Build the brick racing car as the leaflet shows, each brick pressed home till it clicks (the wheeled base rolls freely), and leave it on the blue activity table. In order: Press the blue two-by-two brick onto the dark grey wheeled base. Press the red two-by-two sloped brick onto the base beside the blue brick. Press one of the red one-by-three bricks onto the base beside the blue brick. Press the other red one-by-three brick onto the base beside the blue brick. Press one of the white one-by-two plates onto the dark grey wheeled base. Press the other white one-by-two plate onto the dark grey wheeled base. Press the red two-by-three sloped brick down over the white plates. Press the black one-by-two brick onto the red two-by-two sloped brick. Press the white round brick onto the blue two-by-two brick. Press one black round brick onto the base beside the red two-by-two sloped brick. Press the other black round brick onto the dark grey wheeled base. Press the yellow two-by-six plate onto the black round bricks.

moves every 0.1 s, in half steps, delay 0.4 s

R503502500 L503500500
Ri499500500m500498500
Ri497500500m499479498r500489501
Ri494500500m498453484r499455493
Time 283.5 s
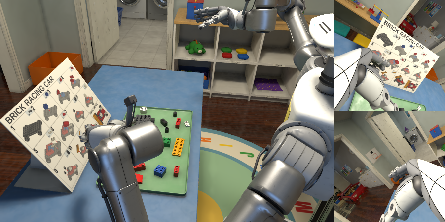C534 R534574511403524499498496600104t509490633i525612635m507613635r489613631e634571552 L464618403503540592596474508103t509510633i525388635m506387635r489387631e510659308

Ri493500499m500442458r499437468
Rm501459454r500447443
Rm502483467r501476450
Rr501495477
Rm500499493r501499493
Rr500500497
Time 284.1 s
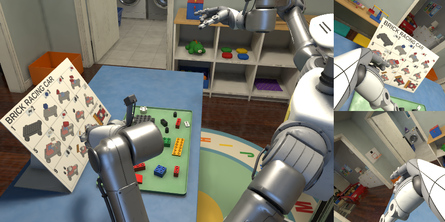C534 R534574511403524499498496600075t509490633i517612634m506551597r488548599e634571552 L464618403503540592596474508103t509510633i525388635m506387635r489387631e510659308

Rm500500497
Rr500501498
hold
hold
hold
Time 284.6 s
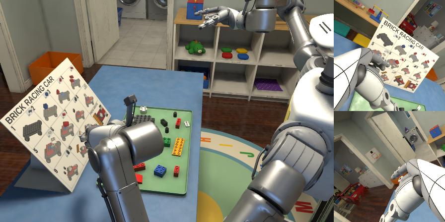C534 R534574511403524499498496600074t509490633i517612634m507547581r489544571e634571552 L464618403503540592596474508103t509510633i525388635m506387635r489387631e510659308

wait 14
R497508490496496498500t501505501i500491502 L486500478
R489518478494490495500t501508501i499488502 L467500452
R480528465488486491500t502511500i500486501 L452500431
R476534458484484489500t502510500i500489500 L444500417e517500483
R478540449481480487500t502510500i500490500 L445502409e517502483
R477544442479478485500t502509500i500490500 L452504404e517500483
R479546434475476483500t502510500i500490500 L449502401e511492482
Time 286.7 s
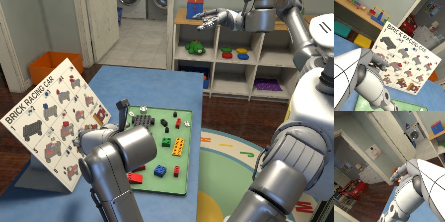C534 R531578505405528490491502600056t510500634i516598636m507547581r489544571e631572552 L456617392503540592596474508103t509510633i525388635m506387635r489387631e513659305

R481548427473474480500t502511500i500489500 L442500401e504484485
R484552420470474480500t502511500i500495500 L444502407e498478487
R488552412465472479500t501503500i500499500 L449502414e494476489
R493552406461472477500t500502500i500494499m500500499 L457500428e491478494
R499548401458472474500t500497500i500498500 L467498445
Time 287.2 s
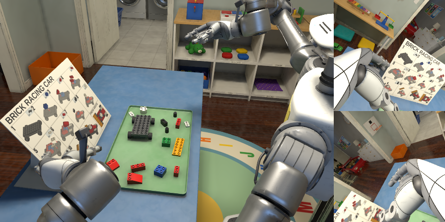C534 R525591487414537465473526593033t513516634i516582636m507547581r489544571e619576552 L441618366503540592596474508103t509510633i525388635m506387635r489387631e517659300

R506544394454472472500t500501500 L483500470
R513540386450474470500i499500500
R519532381445476466500t500508499i500493498m500500499r500500499
R524524378440476462500t500501500i499500500m500500501r501500500
R528510375434480457500t500501500i500501500m500500501
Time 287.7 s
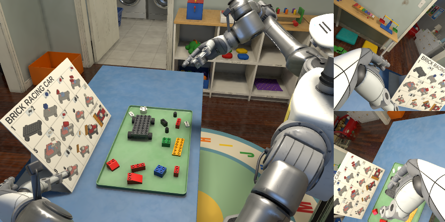C534 R524602462432536436464560571029t513518634i517579636m507547580r489544571e602585551 L432618352503540592596474508103t509510633i525388635m506387635r489387631e516654298

R529498377430484452500t500499501i500504501r500500501e422578461
R526484384428488449500e427580455
R522474392426494447500t500501500e433584450
R514466405429500443500e438584446 Le497496502
R503460416429504441500e446576443
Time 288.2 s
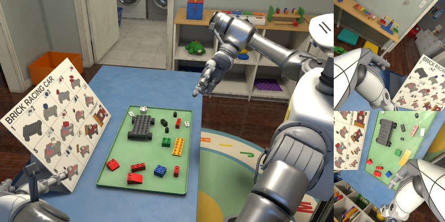C534 R530605429455512412485597521026t514521634i516579635m507547580r490544571e581602543 L432618352503540592596474508103t509510633i525388635m506387635r489387631e516654298

R487462432431508437500
R476458443435514436500
R467468455439520433500
R460478465445524431500
R456496478449526431500
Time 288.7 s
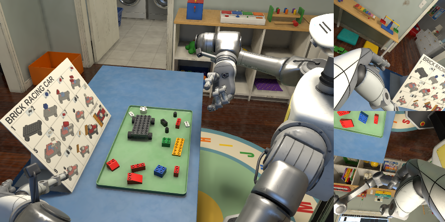C534 R530595405450480416535585459025t514522634i516580636m507547580r489544572e566620529 L432618352503540592596474508103t509510633i525388635m506387635r489387631e516654298

R455510486453530430500
R456526495462532431500e493478498
R453536500467532432500e484524472
R442550503473536430500e477564452
R433562507478538429500e477568442
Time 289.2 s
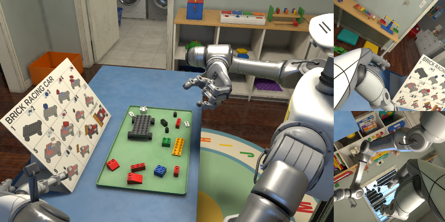C534 R516591397418488444554517418025t514522634i516580636m507547580r489544572e561621524 L432618352503540592596474508103t509510633i525388635m506387635r489387631e516654298

R436574510483540430500e481558447
R445582513487540432500e483542450
R457588516494540435500e485528459
R469594518498540437500e486516463
R481592521503538440500
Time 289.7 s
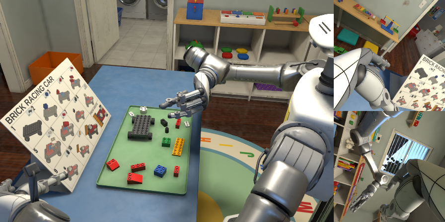C534 R501606399410529467526476407025t514522634i516580636m507547580r489544572e556634513 L432618352503540592596474508103t509510633i525388635m506387635r489387631e516655298

R491590522507536445500
R502584523509532448500 L503500500
R508576524512528452500
R515568524514526458500e487482485
R518560521514522462500e488484487
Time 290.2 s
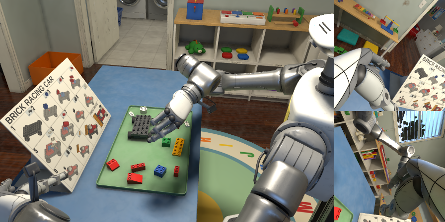C534 R494632404432573494479472406025t514522634i516580636m507547580r489544572e554640504 L432618352503540592596474508103t509510633i525388635m506387635r489387631e516654298

R517546520513518471500e491500477
R516534515511514477500e495518474
R512518509505508486500e497514480
R505506504e497504490
hold
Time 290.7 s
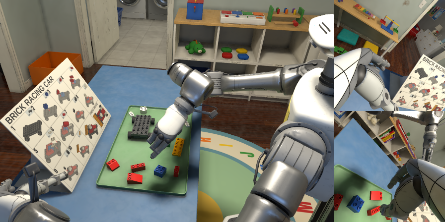C534 R499649411464592514452495412025t514522634i516580636m507547580r489544572e551640500 L432618352503540592596474508103t509510633i525388635m506387635r489387631e516655298

hold
hold
hold
R503502500
L506500501
R504502502
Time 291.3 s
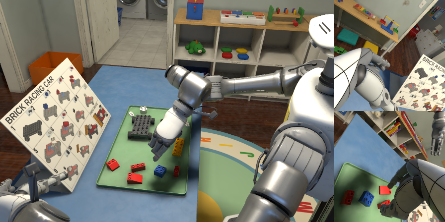C534 R500652412470594517449500414025t514522634i516580636m507547580r489544572e551642498 L432618352503540592596474508103t509510633i525388635m506387635r489387631e516655298

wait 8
R503518500501498502500
R504536499501496502500
R504550499500496500500
R502556499500494500500
R500554500
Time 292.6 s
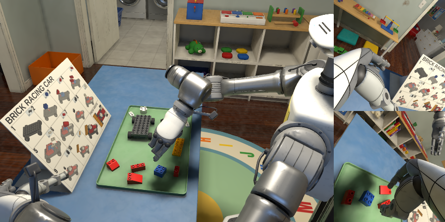C534 R500652412470594517449500414025t514522634i516580636m507547580r489544572e552643498 L432618352503540592596474508103t509510633i525388635m506387635r489387631e516655298

R503546500
R503536500
R503526500
R503514500
hold
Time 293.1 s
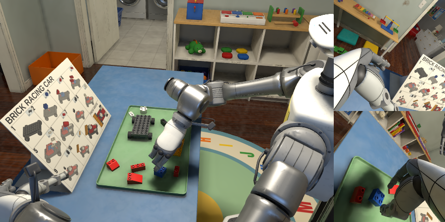C534 R500666412469594517453500412025t514522634i516580636m507547580r489544572e556652499 L432618352503540592596474508103t509510633i525388635m506387635r489387631e516655298

hold
Rt500501500i500498500
Rt501505500i500494500
Rt502508500i500491500
Rt502509500i500494500
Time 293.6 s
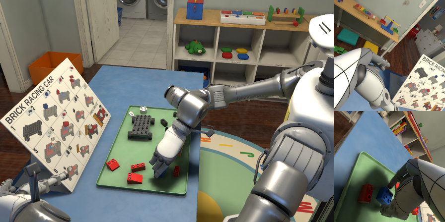C534 R500670412469594517453500412025t514522634i516580636m507547580r489544572e557654499 L432618352503540592596474508103t509510633i525388635m506387635r489387631e516655298

Rt501503500i500494500
Ri500495499
Rt500507498i501488497m500500497r500500498
Rt501515496i502484495r500500497
Rt501517495i502484495m500500496r500500497
Rt501518495i502483495m500500497r500500497
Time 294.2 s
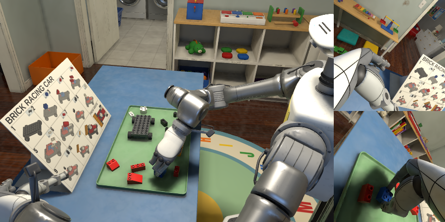C534 R500670412469594517453500412016t515528634i516573636m507547580r489544572e557654499 L433618352503540592596474508103t509510633i525388635m506387635r489387631e516655298

Rt501518495m500500497r500500497
Rt501518495m500500497r500500497
Rt501518495m500500497r500500497
R501498502501500502500t501517495i503483495m500500497r500501497
R502484503505500506500t501517496m500500497r500501497
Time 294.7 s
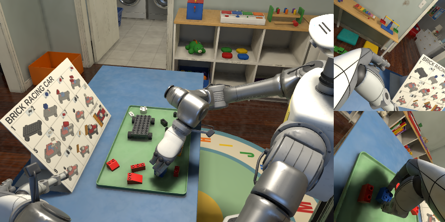C534 R500670412469594517453500412014t515528634i516571635m507547576r489544568e557654499 L432618352503540592596474508103t509510633i525388635m506387635r489387631e516655298

R503468508509498516500t501517496m500500497r500501497
R498464531518492539500t501517496m500500497
R489470563528486559500t501517495m500501498r500501498
R480478591524480557500t501517495m500501498e552508584
R473486609517476540500t501517495r500502499e570516595
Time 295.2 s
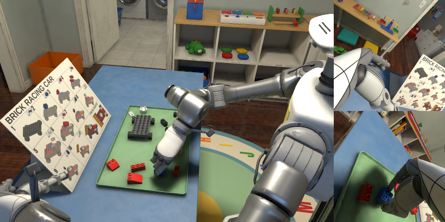C534 R500667412466592518453500412014t515529634i517571635m507547571r489545563e556651500 L432618352503540592596474508103t509510633i525388635m506387635r489387631e516655298

R469492617509476518500t501517496e571492599
R466490619503476500500t501517496
R461486618496476481500t501517496
R459484620493476468500t501517495
R457482611491478457500t501517495
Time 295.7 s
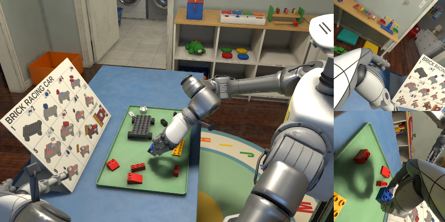C534 R493659436429567523470501405015t515529634i517571635m507548568r489547560e570650522 L433618352503540592596474508103t509510633i525388635m506387635r489387631e516655298

R461486596492482452500t501517495
R471494569494486455500t501517495 L503500500
R482500543496490461500t501517495
R493502520497496475500t501517495
Rt501517496
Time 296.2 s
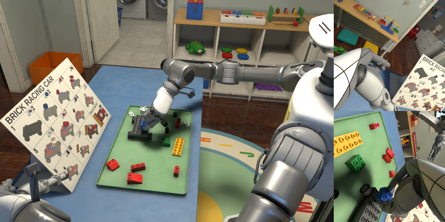C534 R483656464448585506490501401015t515529634i517571635m507548568r489547560e574638533 L433618352503540592596474508103t509510633i525388635m506387635r489387631e516655298

Rt501517496
Rt500517496
R503502500t501517495
R500510497500502500500t501517495
R499516496t501517495
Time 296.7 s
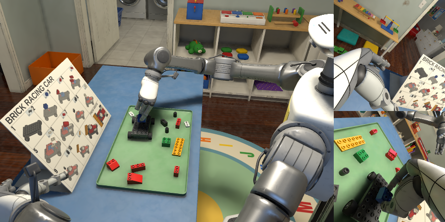C534 R481657470465594502495500400015t515529634i517571635m507548568r489547560e569634529 L433618352503540592596474508103t509510633i525388635m506387635r489387631e516655298

R499518496500502500500t500517495
R502516499t500517495
R503514500t500517495
R503512500t500517495
Rt500517496
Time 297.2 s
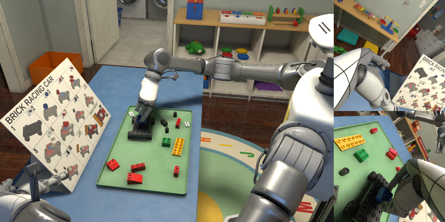C534 R481659469465594503493500400015t515529634i517571635m507548568r489547560e569635529 L432618352503540592596474508103t509510633i525388635m506387635r489387631e516655298

Rt500517496
Rt500517496
Rt500517495
Rt501521494i503480494
R501504502t502526492i504475491
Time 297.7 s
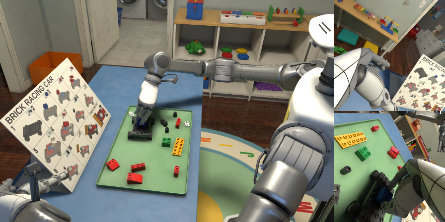C534 R481661469465594503493500400015t515529634i517571635m507548568r489547560e570637529 L433618352503540592596474508103t509510633i525388635m506387635r489387631e516655298

R501506502t502527491i504474490
R503510500t502527491i504473490
R503512500t502527491
R503514500t502527491
R501516502t502527491
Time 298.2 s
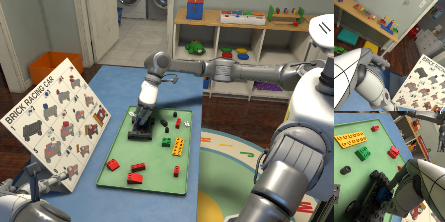C534 R481661469465594503493500400014t515529634i517571635m507548568r489547560e570637529 L433618352503540592596474508103t509510633i525388635m506387635r489387631e516655298

R501516502t502527491
R501516502t502527491
Rt502527491
Rt502526491
R502508503t501526491
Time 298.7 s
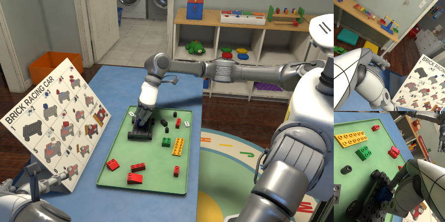C534 R481662469465593502493500400014t515529634i516571635m507548568r489547560e570637529 L433618352503540592596474508103t509510633i525388635m506387635r489387631e516655298

R502502503t501526491
R503502500t501527491
R503502500t501527491
Rt501527491
Rt501527491
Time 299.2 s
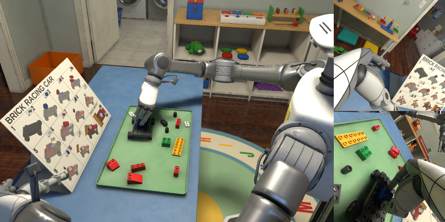C534 R481662469465594503493500400014t515529634i516570635m507548568r489547560e570637529 L432618352503540592596474508103t509510633i525388635m506387635r489387631e516655298

Rt501527491
R503500500t501525492i505475491
R504482502498500504500t500524493i504477492
R506464511494502509500t500522494i503478493
R514458542487516522500t500521494i502479493
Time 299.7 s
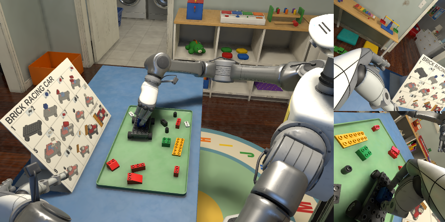C534 R481662469465594503493500400014t515529634i516570635m507548568r489547560e570637529 L433618352503540592596474508103t509510633i525388635m506387635r489387631e516655298

R523466575479532533500t500521494
R527480601481546531500t500520494i503480494e605544562
R528494609489554523500t500520495e599528554
R525500608496560511500t500519495i502481494
R523498605500562503500t500519495
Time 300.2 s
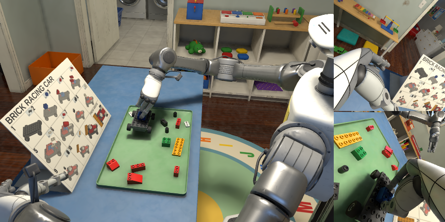C534 R483653480450586500478488403014t515529634i518571635m507548568r489547560e580640537 L433618352503540592596474508103t509510633i525388635m506387635r489387631e516655298

R519496607501566494500t500520494
R518496609499568486500t500520494
R516496610496568478500t500520494
R515502608493568473500t500519494
R512524591491560472500t500519494
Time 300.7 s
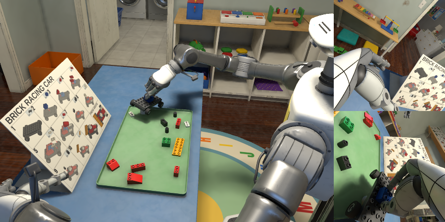C534 R489653510454585527431484430015t515529634i517571636m507548568r489547560e601639549 L433618352503540592596474508103t509510633i525388635m506387635r489387631e516655298

R510548567491546474500t500519495
R506552535494524485500t500519495
R504544512498508494500t500515496i501486496
R504524499t500505499i500495499
R503508498t500499500i500501500
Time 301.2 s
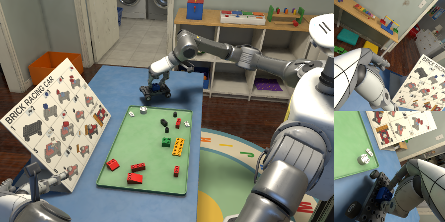C534 R493657532488593535404498471015t515529634i517571636m507548568r489547560e601631551 L432618352503540592596474508103t509510633i525388635m506387635r489387631e516655298

hold
Ri501501500
Rt500499500
R503502500t500497500i501503500
Rt499494500i500507500m500499504r500498503
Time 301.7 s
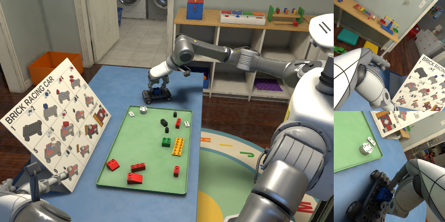C534 R493663533492594534403501475017t515527634i517572636m507548568r489547560e601634551 L433618352503540592596474508103t509510633i525388635m506387635r489387631e516655298

Rt499495500i499506500m500499506r500499505
Rt500498500m500500506r500499506
Rm500500507r500499506
Rm500500506r500499505
Rm500499505r500498504
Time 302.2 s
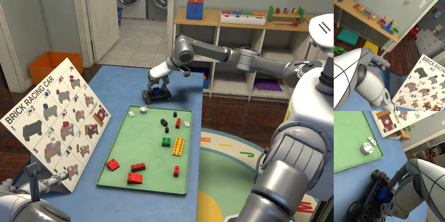C534 R493663533492594534403501474025t514521634i517579636m507547572r489546564e601634551 L433618352503540592596474508103t509510633i525388635m506387635r489387631e516655298

Rr500499503
hold
R502498499499500498500
R499478496493500498500
R495460484485498496500
R485464449478492494500
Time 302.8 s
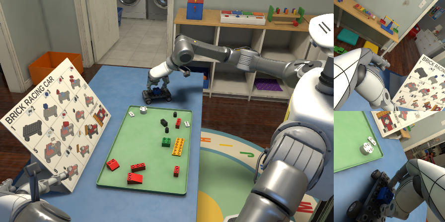C534 R493663533492594534403501474025t514522634i516579636m507547580r489544571e601634551 L433618352503540592596474508103t509510633i525388635m506387635r489387631e516655298

R475480412471486491500
R466494386474484492500
R463502376480482493500
R465504372486480495500
R465504372492480499500
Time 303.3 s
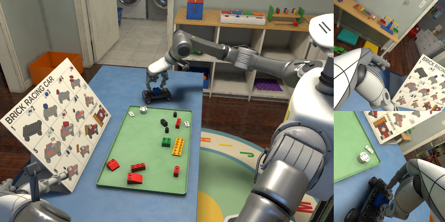C534 R490657522495598519405501469025t514522634i516579636m507547580r489544571e593632548 L433618352503540592596474508103t509510633i525388635m506387635r489387631e516655298

R466504369496482501500
R466506369498482501500
R466506369502480503500
R466506369506480505500
R466504369509480508500
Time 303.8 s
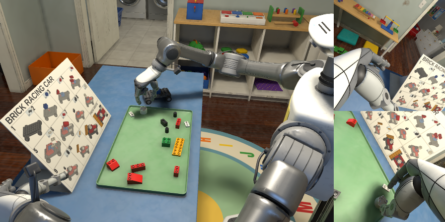C534 R480657488497600508412501453025t514522634i516579636m507547580r489544571e575634534 L433618352503540592596474508103t509510633i525388635m506387635r489387631e516655298

R466504369510480510500
R467506368511480512500
R467506368513482515500
R470506375516482518500
R474504387514484519500
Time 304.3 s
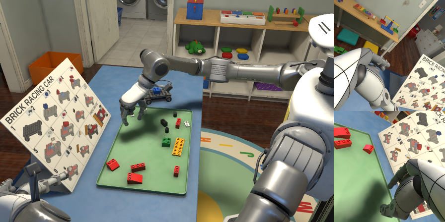C534 R469659454492599513421501438025t514522634i516580636m507547580r489544571e557632515 L432618352503540592596474508103t509510633i525388635m506387635r489387631e516655298

R480504413513488518500
R488504437512490516500
R495500469508494511500
R500500490
R501500502500500503500
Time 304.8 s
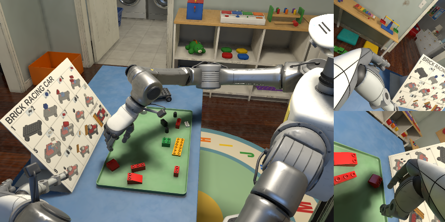C534 R461660423477594523431501427025t514522634i516580636m507547580r489544571e546627493 L432618352503540592596474508103t509510633i525388635m506387635r489387631e516655298

hold
R504502502
R504516502498504501500
R502530503498506501500
R501538502498506501500
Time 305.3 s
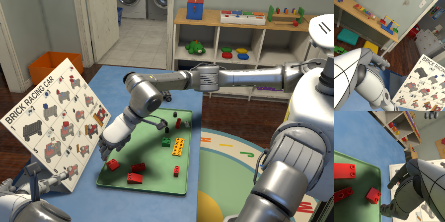C534 R459660419471592526433500426025t514522634i516580636m507547580r489544571e544627490 L433618352503540592596474508103t509510633i525388635m506387635r489387631e516655298

R503536500
R503530500
R503522500
R503512500
hold
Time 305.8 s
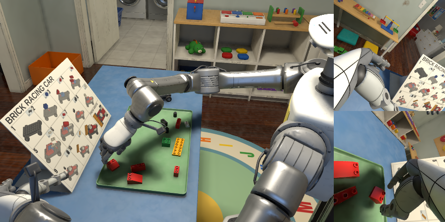C534 R459667419472592526430499428025t514522634i516580636m507547580r489544571e545631490 L432618352503540592596474508103t509510633i525388635m506387635r489387631e516655298

hold
Rt500502500i500497500
Rt501505500i500494500
Rt501508500
Rt501504500i500494499
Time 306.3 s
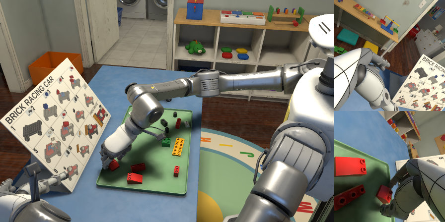C534 R460670419472592526431499428024t514522634i516579636m507547580r489544571e546633490 L433618352503540592596474508103t509510633i525388635m506387635r489387631e516655298

Rt501503500i500494499
Ri500496499
Rt501510498i501491498m500500498r500500498
Rt501517496i502485496m500500496r500500497
Rt501519495i502483495r500500497
Rt501519495i502482495m500500497r500500497
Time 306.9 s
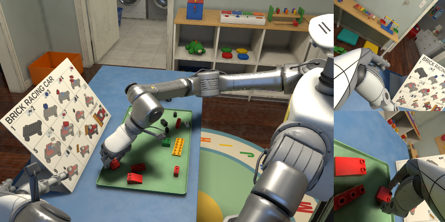C534 R460670419472592526431499428016t515527634i516572635m507547580r489544571e546633490 L433618352503540592596474508103t509510633i525388635m506387635r489387631e516655298

Rt501518495m500500497r500500497
Rt501518495i503482495m500500497r500500497
Rt501519495m500500497r500501497
R503498500t501519495m500500497r500501497
R504482502502500503500t501519495m500500497r500501497
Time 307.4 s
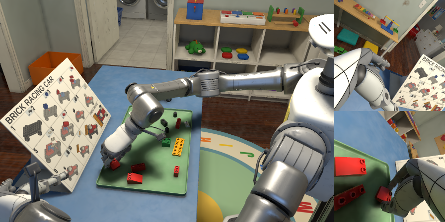C534 R460670419472592526431499428014t515529634i516571635m507547575r489544567e546633490 L433618352503540592596474508103t509510633i525388635m506387635r489387631e516655298

R508464511508498507500t501518495m500500497r500501497
R519460543515490517500t501518495m500501498
R535470578519480523500t501518495m500501498r500501498e529480590
R545482606518472521500t501518495m500501499r500501499e553514612
R549492620513470518500t501518495m500501499e570536615
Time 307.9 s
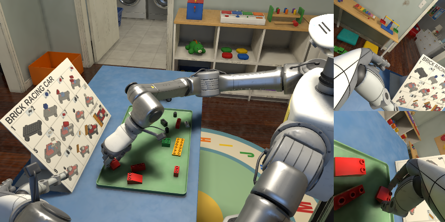C534 R460667420470591527431499428013t515529634i516572635m507547570r489545562e546630492 L432618352503540592596474508103t509510633i525388635m506387635r489387631e516655298

R549496628509468513500t501518495e583532616
R549496630507468510500t501518495e589516611
R548496629505468506500t501519495e595510602
R548496629502468503500t501519495
R546494630500468500500t501518495
